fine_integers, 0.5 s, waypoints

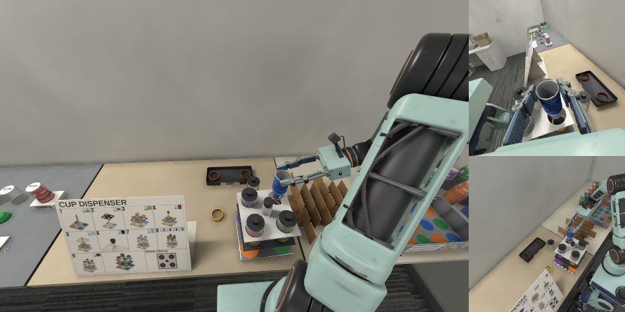R 384 -63 311, 6 90 -42, 100 -7 1, 51. Base. Camera 2 130 773, 72 -4 -69, -6 -100 0
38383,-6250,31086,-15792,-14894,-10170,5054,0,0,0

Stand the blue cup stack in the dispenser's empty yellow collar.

38441,-6417,25529,-15812,-14929,-10135,4785,0,2,0
